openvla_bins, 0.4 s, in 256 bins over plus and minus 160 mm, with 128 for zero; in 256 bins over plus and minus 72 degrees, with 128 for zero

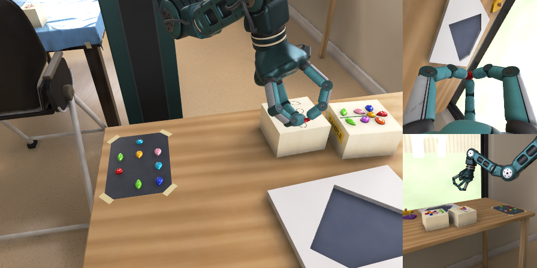R 187 -20 558, 42 91 -2, 7 -6 -100, 13, tips 0 -14 136, 13 7 136, -13 8 136. Base. Camera 1299, -5 -76 -64

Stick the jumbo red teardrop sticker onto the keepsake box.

154 108 177 181 161 149 0 128 128 128 128 128 128 128 128 128 128 128 128
